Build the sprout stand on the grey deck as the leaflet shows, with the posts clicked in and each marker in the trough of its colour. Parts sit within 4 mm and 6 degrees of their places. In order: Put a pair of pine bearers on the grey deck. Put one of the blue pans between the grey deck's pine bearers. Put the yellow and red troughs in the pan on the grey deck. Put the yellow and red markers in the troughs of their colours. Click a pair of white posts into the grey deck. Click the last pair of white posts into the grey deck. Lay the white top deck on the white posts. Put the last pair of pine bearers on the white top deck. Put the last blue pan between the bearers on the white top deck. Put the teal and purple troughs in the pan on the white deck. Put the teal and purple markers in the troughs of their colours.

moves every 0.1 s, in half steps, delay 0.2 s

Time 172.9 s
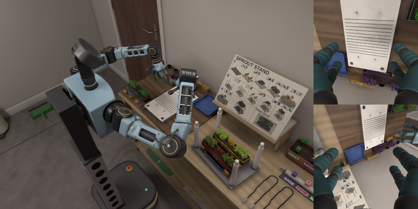C544 R507709488492585553453450573088t518448631i519552631m481552631r481448631e491704398 L479756571514597480441524577088t518552631i519448631m481448631r481552631e395711591

R488604584488494498500 L503618534e504538486
R488604584488494500500 L501610532
R490606584488494500500 L501600528
R490606582488494498500 L501578522502500498500
R490606582488494498500 L500558516
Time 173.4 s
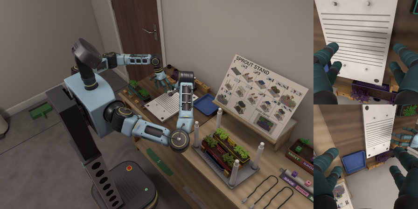C544 R506730504489589544450457575088t518448631i519552631m481552631r481448631e497713412 L479780577514597480441524577088t518552631i519448631m481448631r481552631e395720588

R490606582488494498500 L498532508
R490606584488494498500 L498514504
R490606584488494498500
R490606584488494498500e491530592
R490606582490494498500e487526594
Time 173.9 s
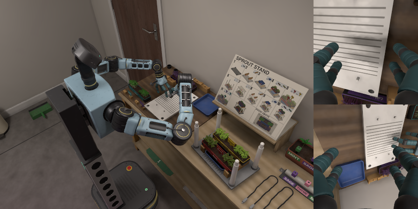C544 R504755524487593534446464576088t518448631i519552631m481552631r481448631e499724434 L480792581515597481441524577088t518552631i519448631m481448631r481552631e396725586

R492606582490494498500
R492604582490496498500
R492600578488496498500 L498498498
R492586568490496498500
R494570554492496498500
